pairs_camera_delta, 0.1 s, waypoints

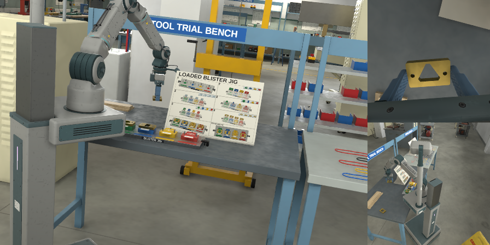R -134 -131 2200, -11 96 27, 11 28 -95, 70. Base. Camera 1423, 11 -96 -26

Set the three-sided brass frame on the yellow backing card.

position x=-4 y=-5 z=-64 rotation rx=+0.9 ry=-13.0 rz=-3.6 grip=-10 | base forward=+0 left=+0 turn_left=+0.0
